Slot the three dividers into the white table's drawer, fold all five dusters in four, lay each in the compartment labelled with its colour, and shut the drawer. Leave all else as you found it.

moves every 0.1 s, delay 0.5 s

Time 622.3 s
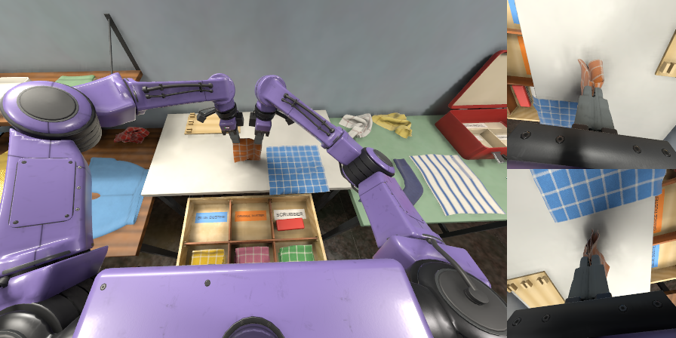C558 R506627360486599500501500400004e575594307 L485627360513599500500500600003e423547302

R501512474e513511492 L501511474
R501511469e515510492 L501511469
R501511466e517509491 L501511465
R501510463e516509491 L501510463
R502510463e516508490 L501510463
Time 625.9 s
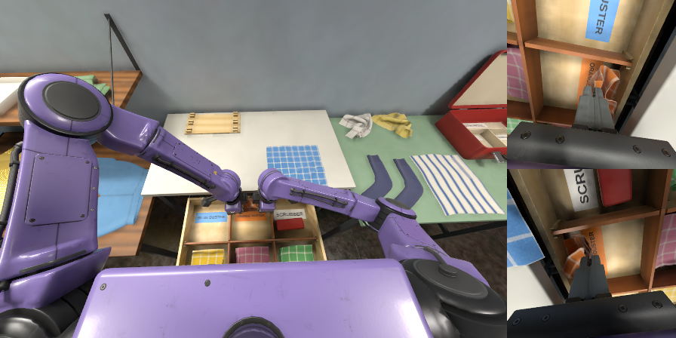C558 R509667304487599500503500400004e597619281 L487667304513599500496500600003e431546303

R501517484 L500516484
R501515483 L500515483
R501514482e501506489 L500514483
R501513482e501506489 L501513482
R500513482e501506489 L501513482
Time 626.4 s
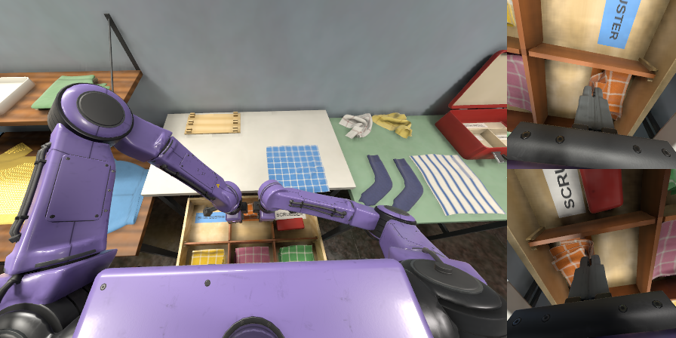C558 R509675298487599500503500400004e598622277 L488675298513599500497500600003e435551305

R500513481e501506490 L501513481
R501512482e501505491 L501512482
R501509487e501504493 L500509486
L500505492
R500502497
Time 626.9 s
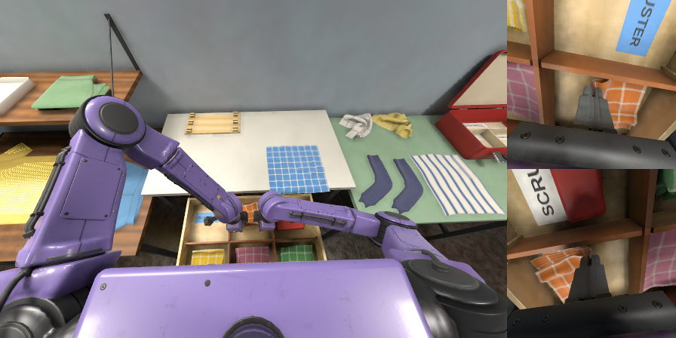C558 R509681292487599500503500400004e598624273 L488681291513599500496500600003e435558307

hold
hold
R500500499499500500508 L500502499500500500514
R500500499499500500520 L500502498500500500521
R500499498
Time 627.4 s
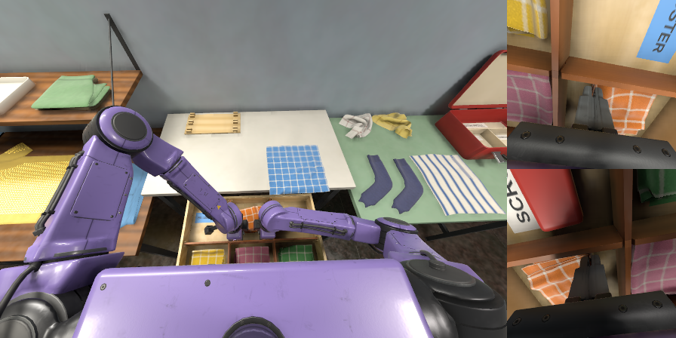C558 R509684287487599500503501400004e599625271 L488684286513599501497500600003e435562308

R500498499 L500498499
R500493498 L500493499
R500488499 L500488499
R500484499 L500483499
R501481500500500499504e501496504 L500480500500500500504
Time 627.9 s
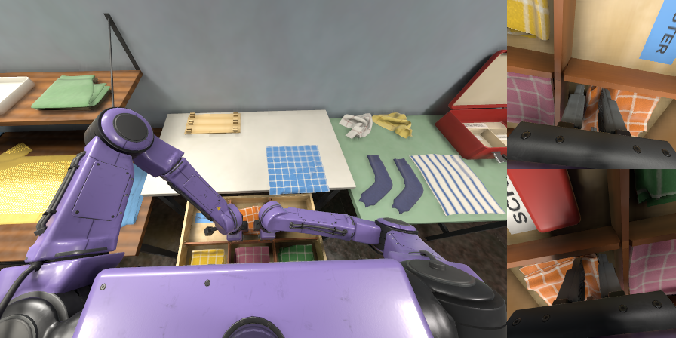C558 R509684286487599499503500400024e599625271 L488684285513599501497500600024e435563307

R501475502e501495506 L499475502
R502468504500500500504e502493508 L497469504500500500505
R502463506e503490512 L496464505
R504461506500500500503e503488514 L496461505499500500504
R504460506e502487515 L496460505
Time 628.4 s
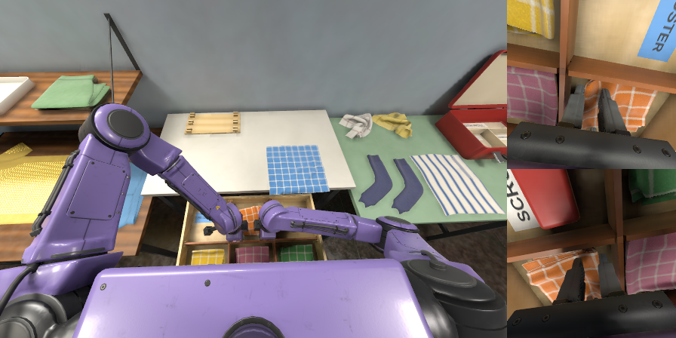C558 R509681286487599499503500400025e599625272 L488681285513599501497500600024e435560307

R504462506e501487515 L496462506
R502472504 L497472504
R501484503 L498484502500500500500
hold
hold
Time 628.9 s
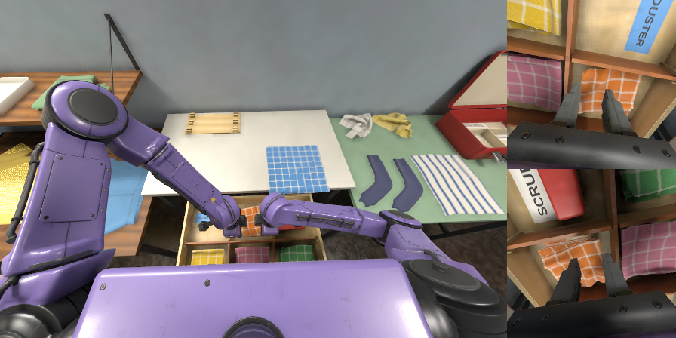C558 R510666288487599500503500400035e601621276 L487666287513599501497500600035e432545303

hold
hold
R494504506506500499493 L491495504500500500503
R488508512511500498486 L482491507500500500504
R483511518516501496500 L474487511
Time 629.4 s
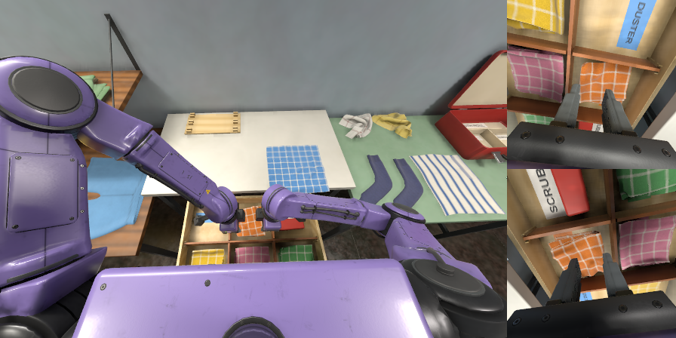C558 R511659289487599499503500400035e601618279 L486659288513599500496500600035e430538299

R481512520518501496493e475512505 L470485511e467486483
R480512521519501496500e474513504 L470485512e465487481
R481512521519501496495e475512503 L470484511500500500504e464489480
R481512521519501496500e475511504 L471485512e465490478
R481511521519501496492e475509504 L471484512e465492477
R480511520518501496500e475508504 L470485512e465494475
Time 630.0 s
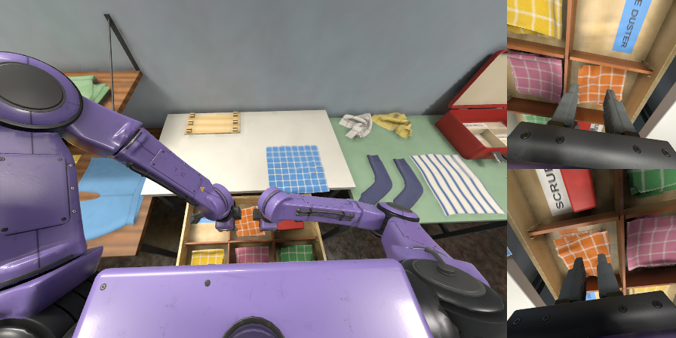C558 R508662292489599510503510401014e595620281 L481657290513599500496500600039e423534296

R481511520518501497500e476507504 L471485511e466496475
R486514518513501498500 L479490507e476498482
R492518517 L489494504500500501503e487499490
R497521515 Le496500497
R499522514501500500500
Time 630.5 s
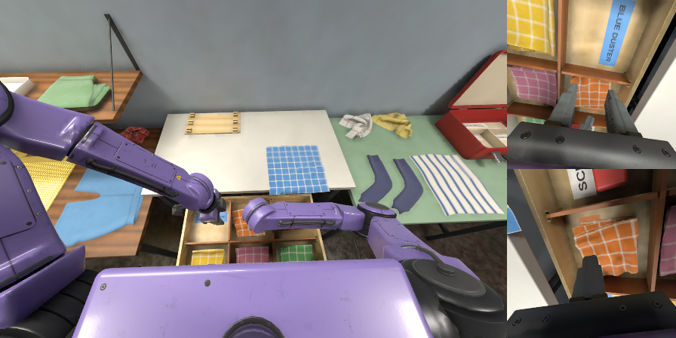C558 R500667301495594534503534406000e585625283 L469651295514599501496500600043e409530287

R499522514
R498522513
R498522513
R499521513
R500515510 L500500500
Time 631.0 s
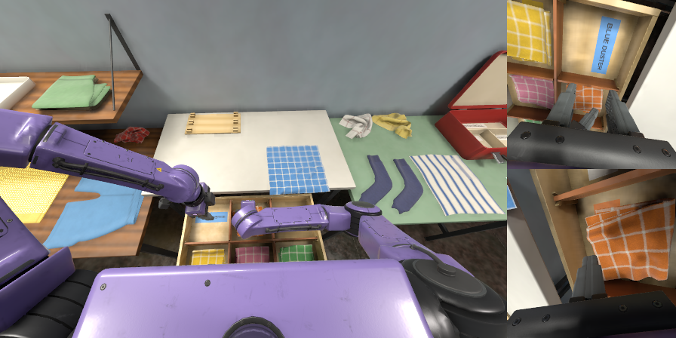C558 R496672307498588547503547412000e581625284 L463648297513599501497500600046e403530283

hold
hold
hold
R500500500
hold
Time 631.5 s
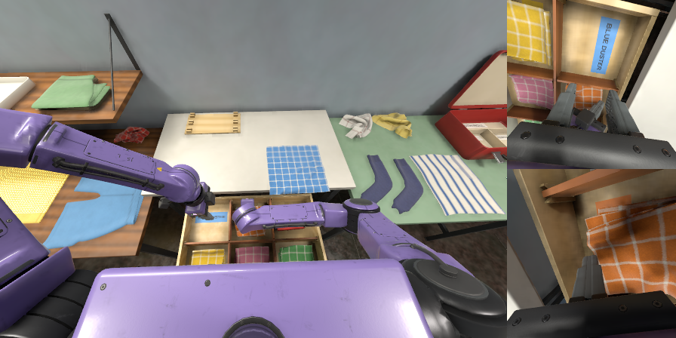C558 R496681313499588547503547412000e580624286 L463647297513599501496500600046e403529282

R501500500
R505501500e505501496
R510502499
R514503499
R517503499
R518503499
R517503499
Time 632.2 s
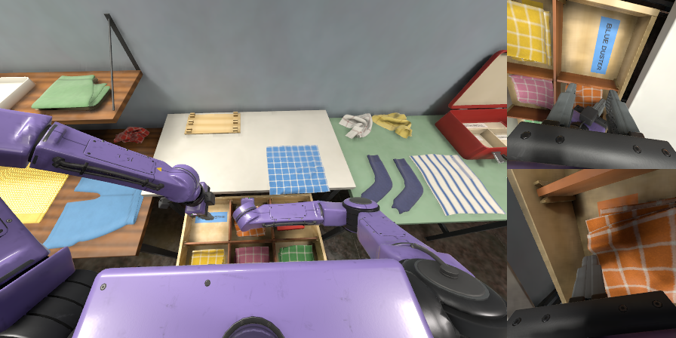C558 R496683314498588547503547412000e580624286 L463647297513599501496500600046e403529282

R513503500
R509503500
R507503500
R506503500
R506502499
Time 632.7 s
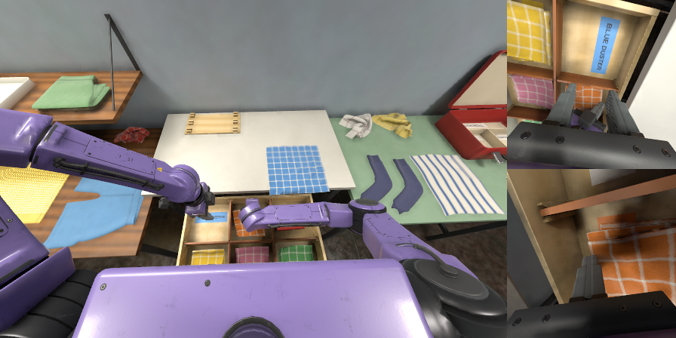C558 R500684313498588547503547412000e584623285 L463648297513599501496500600046e403530283

R507502499
R508502498e507501496
R509502498
R509502497
R509502497
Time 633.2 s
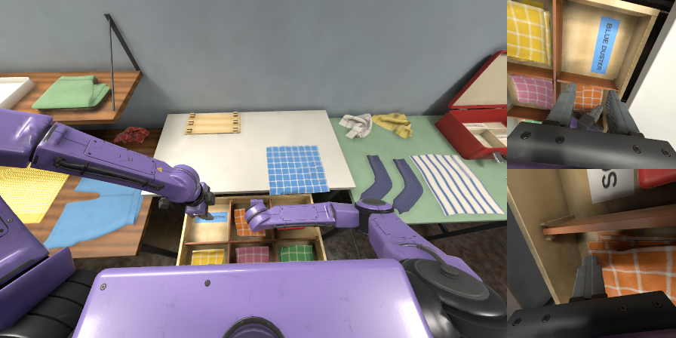C558 R505685313498588547503547412000e588622284 L463648297513599501496500600046e403530283

R509502497
R509502498
hold
hold
hold
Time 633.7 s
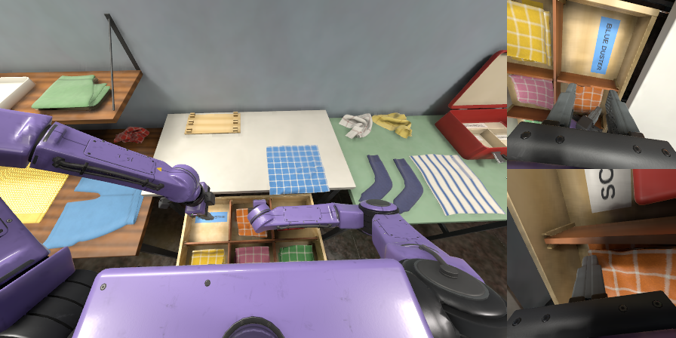C558 R507685313498588547503547412000e591621283 L463647297513599501496500600046e403529282

R502502500
hold
hold
R501497499
R501493498
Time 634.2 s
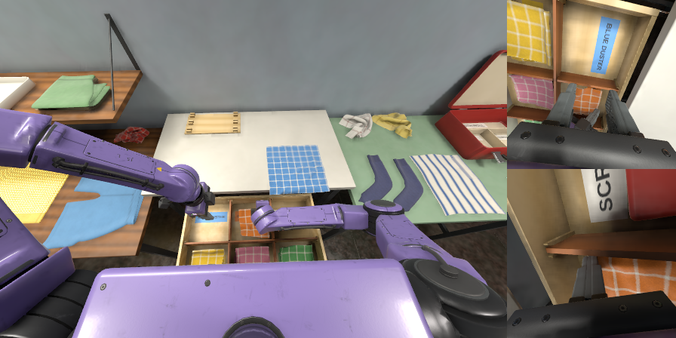C558 R510685312498588547503547412000e593620283 L463647297513599501496500600046e403530282

R501489497
R500486497500500500514
R498479493500500500509e501500498
R497473490500500500512e500501498
R495468487e498503498
R495466486500500500508e497503499
R494465485e495504500
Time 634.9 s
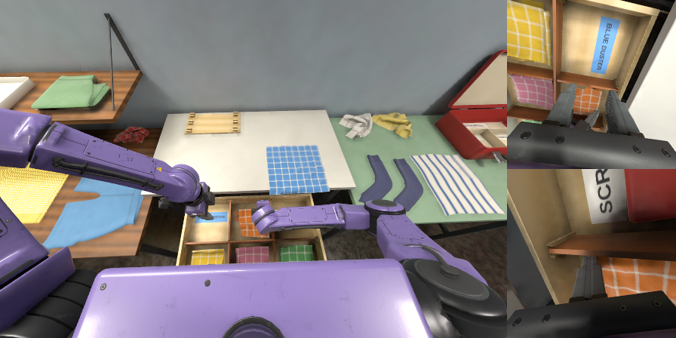C558 R510683311498588547503547412000e594620283 L463647297513599501496500600046e403529282

R494465486500500500507e493504500
R494465485e491505500
R495467487e490505500
R497476490
R498486495
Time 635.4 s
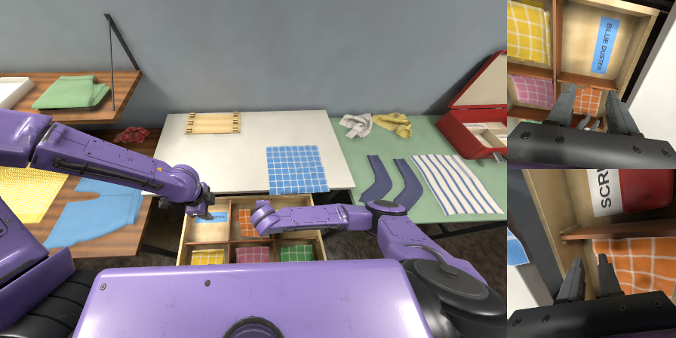C558 R509673308498588547503547412023e594620282 L463647297513599501496500600046e403530282

hold
hold
hold
hold
R513486509496500499500 L511497510
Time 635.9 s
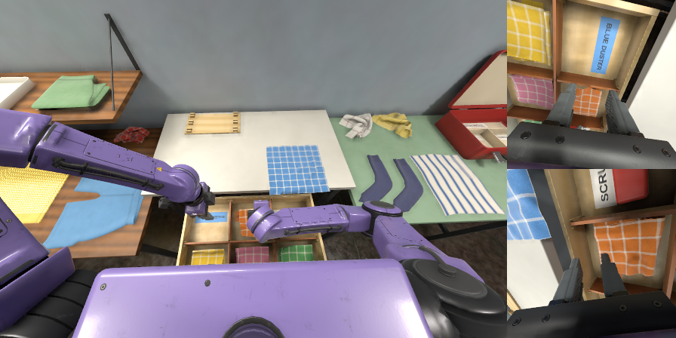C558 R507660302498588547503547412030e591622282 L463647297513599501496500600046e403530282

R526474518492500499503 L522495520500500501500
R538467527489500499500e534472504 L533493528500500502500
R543469530488500500500e538470500 L538492532
R544475531488500500500e538471496 L540492532500500502500
R544479531488500500503e535471494 L539492532500500502500
R543483530488500499500e532473492 L538493531500500502500
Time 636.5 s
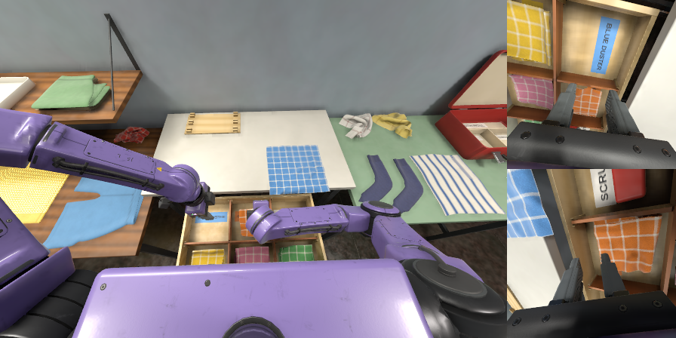C558 R507659302498589546503546411030e591622283 L464647298513599501496500600046e403530283

R543486531489500499500e528475491 L538495532500500502500
R544490531489500499500e525478490 L538496532500500502500
R544493532490500500503e521481490 L539497533500500502500
R544495531490500500500e519483490 L539498533500500502500
R543497531491500500500e515486491 L538499532
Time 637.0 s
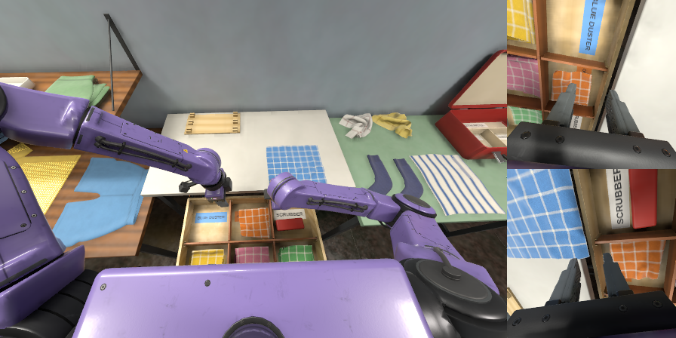C558 R522648313498595532504532405036e605611283 L477644309510600500496500600046e414531290

R543499530491501500500e513485494 L538500532500500502500
R544501531492501499503e511482497 L538501532
R544502531493500499500 L538502532501500502500
R544502531493500499500 L538503532501500502500
R544503530494500500500 L538504532501500502500
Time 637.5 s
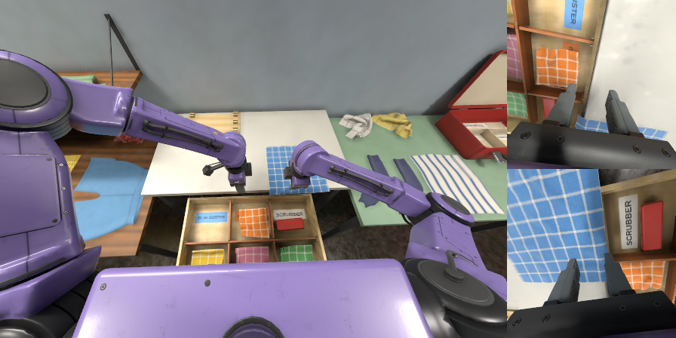C558 R541644326499599517504517401039e615601278 L493643323506600500496501600046e430537299

R544504530494500500503 L538505532501500502500
R544505531496500500500 L538506533500500502500
R541504529497500500500 L536506531500500502500
R530503521 L526504523
R517501512 L515502513
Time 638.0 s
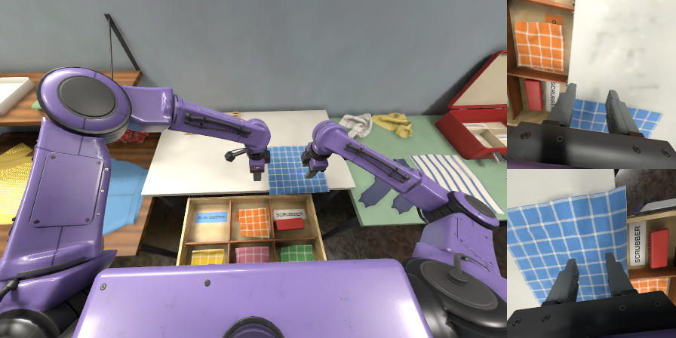C558 R558644338500600506504506400042e619596277 L508644335503600500496500600046e445545303

hold
R501499501
hold
hold
R499509501 L500509501
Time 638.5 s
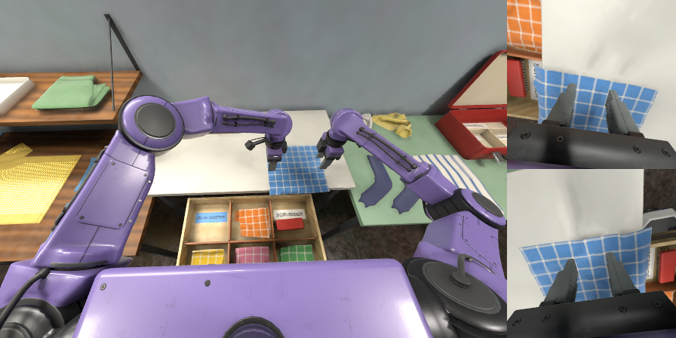C558 R573646349499600500504500400045e619594278 L521646347500600499496501600046e458556303

R498518501 L500518501
R496525501 L499526501e503518502
R496527501 L499527501e503519502
R498523500 L499523501e502517502
R499517500 L500517500
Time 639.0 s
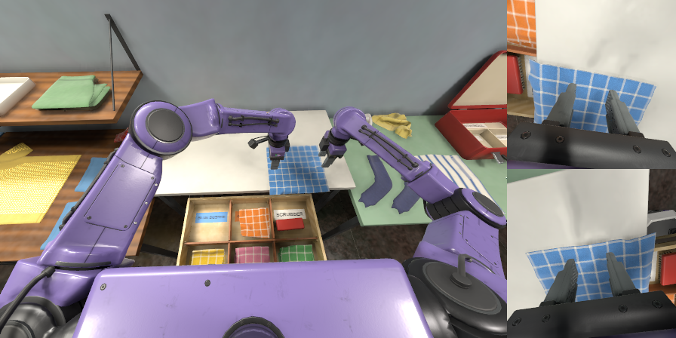C558 R574646350500600500504500400045e619594278 L522646348500600500496500600046e459556304

R500512500500500500500 L500511500
R499509499 L500509499
L500506500
R499503500
L500502500500500500497
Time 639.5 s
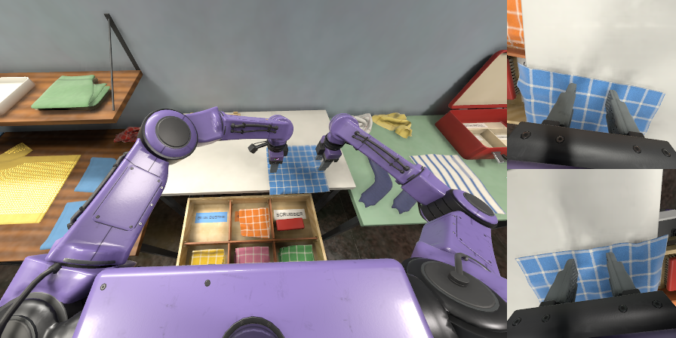C558 R573654350500600500504500400045e618597278 L522655348500600499496501600046e460563304

R500502500500500500490 L500502500500500500490
hold
hold
hold
R500502500500500500492 L500502500500500500490
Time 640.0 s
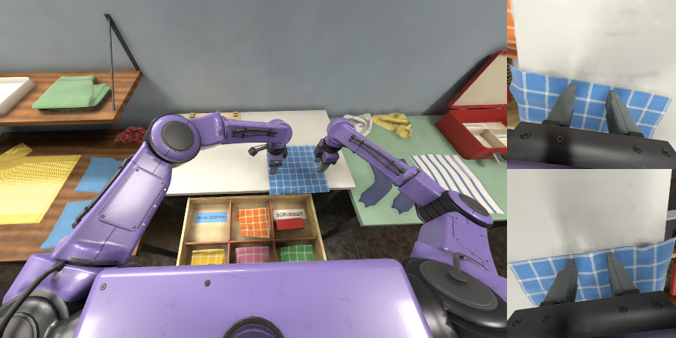C558 R573657350500600500504500400045e617598279 L522657348500600500496500600046e461564305

hold
hold
hold
R500502500500500500490 L500502500500500500492
hold
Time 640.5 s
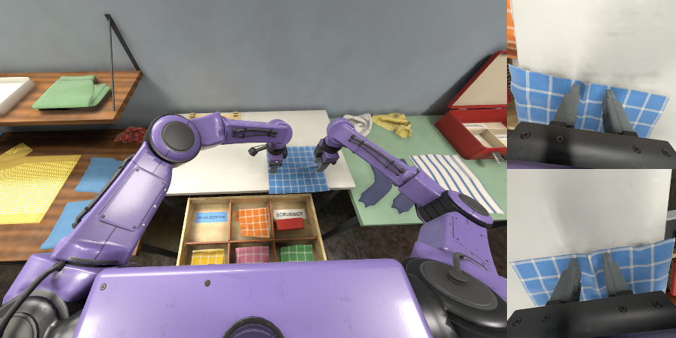C558 R573657350500600500504500400035e617598279 L522657348500600500496500600036e461564305

L500502500500500500497
hold
R500502501499500500493 L500502500500500500494
hold
R500502501499500500497
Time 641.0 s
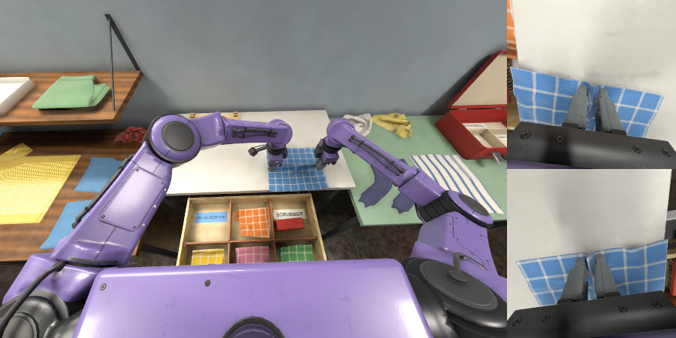C558 R573657350500600501504501400017e617598279 L522657348500600500496500600018e461564305

hold
R501502500500500500506
hold
hold
hold
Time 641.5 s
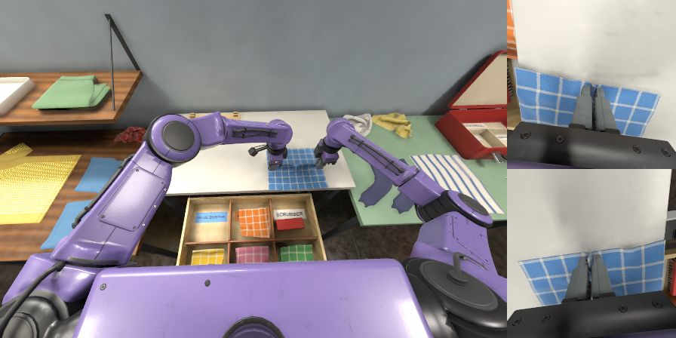C558 R573657350500600500504500400003e617598279 L522657348500600500496500600008e461564305

hold
hold
hold
hold
hold
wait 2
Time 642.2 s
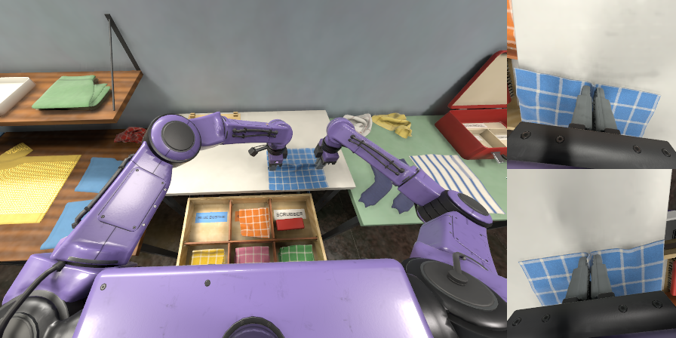C558 R573657350500600500504500400008e617598279 L522657348500600500496500600008e461564305

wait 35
R500502500500500500495 L500502500500500500495
hold
hold
hold
hold
hold
R499490497 L498490497
R498478493 L497478494
R497467491 L495467491
R496462489 L494462489499500500500
R496461488e507486498 L494461488
R494462488 L493462488
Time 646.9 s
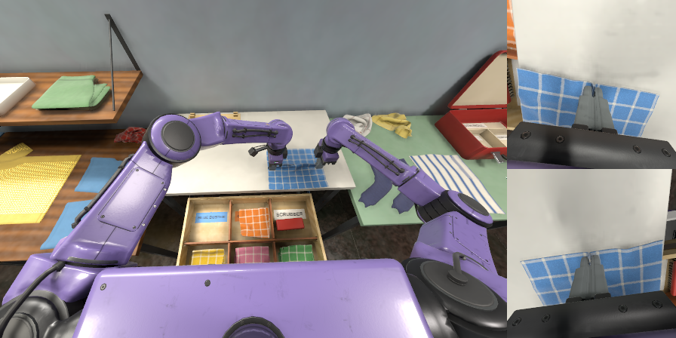C558 R573657350500600500504500400003e617598279 L522657348500600500496500600003e461564305

R489466487 L488466487e480472496
R483470484 L482470484
R477473481 L477473481
R474474480 L474474480
R474475480 L474474480
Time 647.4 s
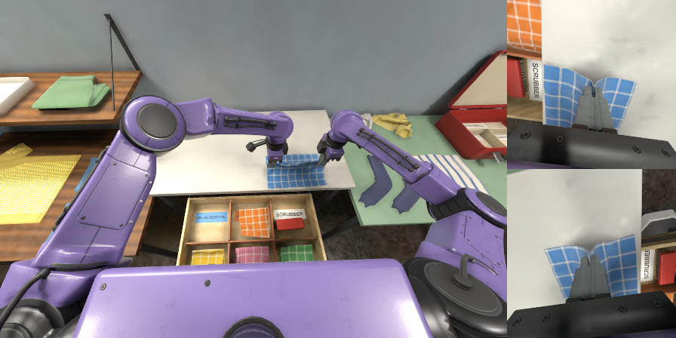C558 R572643346500600501504501400003e620592278 L520643344500600500496500600003e456552304

R473477480e497494507 L473476480
R469483480e494497510 L468483480
R462490479e490501514 L462490479
R457495479e486502518 L456496479
R454498479e483502520 L453498479
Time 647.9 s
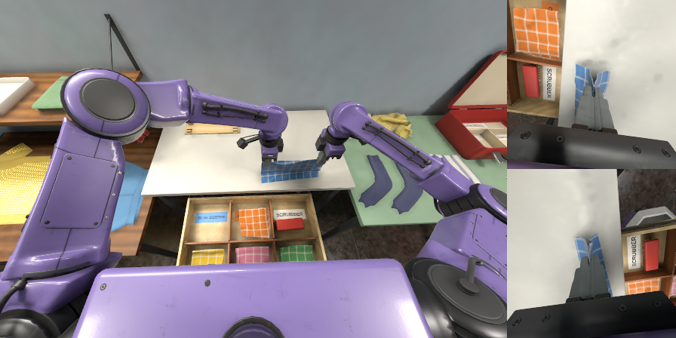C558 R565633340500600501504501400003e621588278 L513634338501600500496500600003e448542302

R453499479e481503521 L453499479
R454499479 L453500478
R454500478 L454500478
R454499478 L454500478e459493480
R454499478 L454500478e458495479
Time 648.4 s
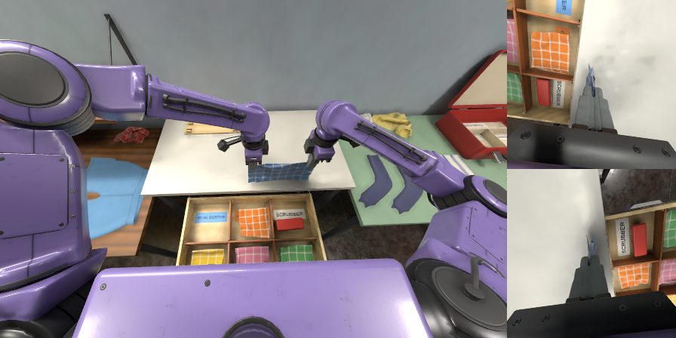C558 R549628331501600500504500400003e617587284 L497628329501600500496500600003e432532296

R454499479 L454500479e458497477
R458500480 L457501480e462498477
R463502481 L462502481e467499478
R467503482 L466502482e470500479
R470505483 L470504483e473501481
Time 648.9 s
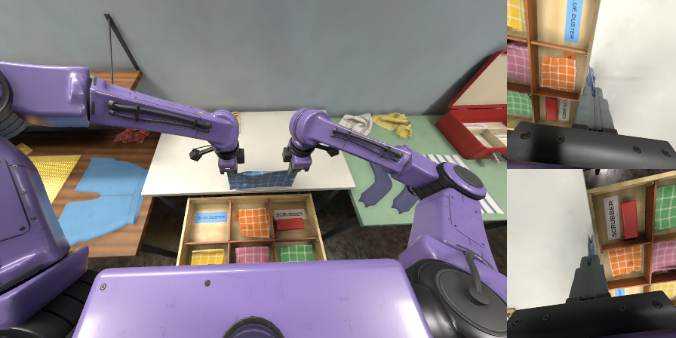C558 R531628323501600500504500400003e608587293 L480628321501600500496500600003e416528289

R478511487500500501500 L478512486e483504490
R487520490 L487520490e493507501
R495527493 L495527494
R499529498e499522493 L500529498
R501522509e498517495 L501522509
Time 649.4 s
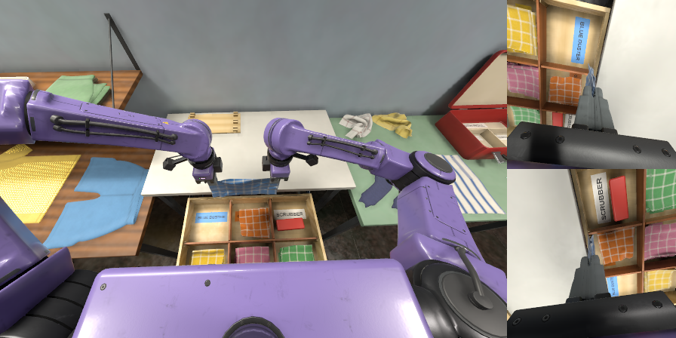C558 R518628316501600500504500400003e600587299 L466628314501600500496500600003e405527282

R500513521e495512498 L500513521
R499505531e493507501 L498506531
R498502536 L498502536
R499502538 L498502538
R499501539 L499501539
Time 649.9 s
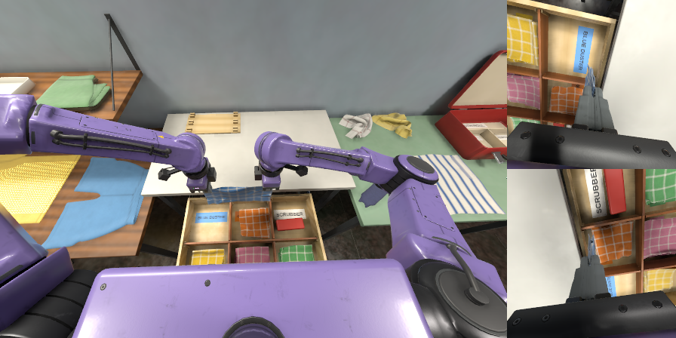C558 R513636313500600500504500400003e595592300 L461636311500600499496501600003e401530281

R499501538e487502505 L499501539
R499502538e486503505 L499502537
R498506534e486506504 L499506535
R499511531e487507503 L499511531
R499515528e488509501 L499515528
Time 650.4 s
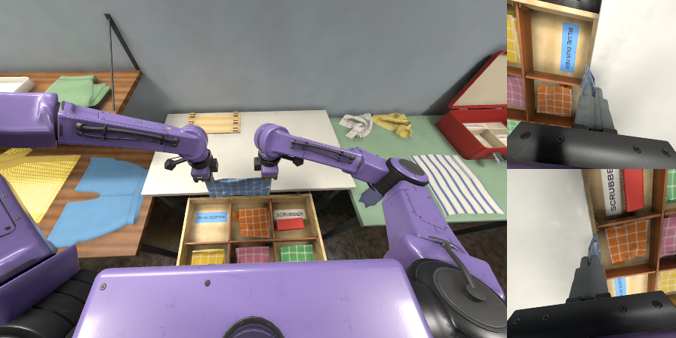C558 R513639326500600500504500400003e592595301 L461639325500600499496501600003e404535287

R499517526e486510501 L499516526
R499517526 L499517526
R499517526 L499517526
R499518526 L499518526
R499518526 L499517526
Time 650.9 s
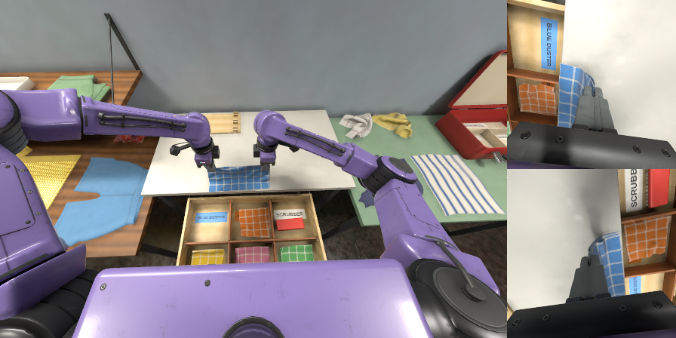C558 R513641339500600500504500400003e588596302 L461641337500600499496501600003e407539292

R499516524e485507501 L499516524
R499515521e485507501 L499515522
R499513519e486506501 L499514520
R499514518e487504501 L499513518
R499513518e486503502 L499513518
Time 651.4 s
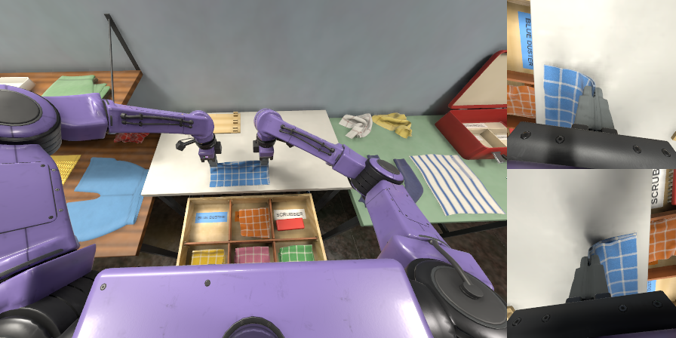C558 R512648349500600499504499400003e583599303 L460648347500600499496501600003e411545297

R500513518e486502502 L500512518
R500509513 L500509513
hold
L500502503
L500501500
